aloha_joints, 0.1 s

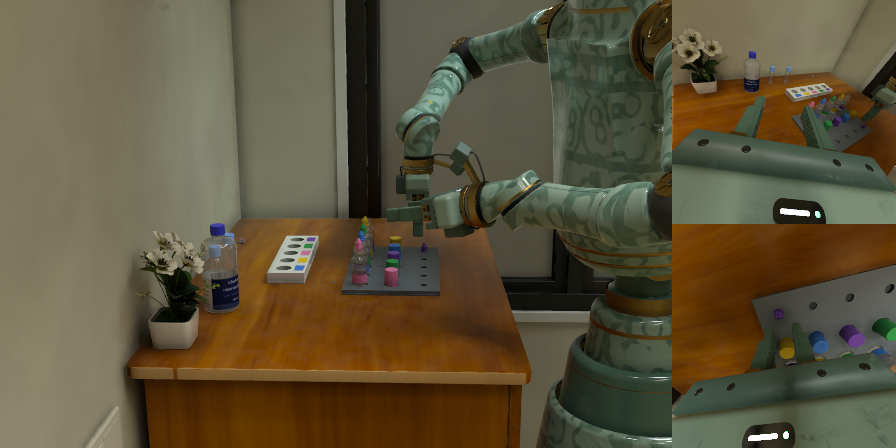R joints 74 69 -102 122 -139 79 48, 347 -315 62, -1 0 -100, 19 98 0, 24. L joints 38 55 -72 128 -22 -30 -95, 442 77 198, 70 -68 -21, -70 -71 -1, 52. Torso joints 312. Base. Camera 667 1384 520, -8 -96 -25, -100 9 -2
[0.669, 0.956, -1.252, 2.239, -0.376, -0.529, -1.656, 0.47, 1.294, 1.209, -1.777, 2.125, -2.424, 1.373, 0.835, 0.22, 0.312, 0.000, 0.000, 0.000]

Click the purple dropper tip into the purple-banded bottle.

[0.669, 0.955, -1.252, 2.238, -0.376, -0.530, -1.655, 0.47, 1.249, 1.220, -1.790, 2.130, -2.460, 1.331, 0.868, 0.22, 0.312, 0.000, 0.000, 0.000]
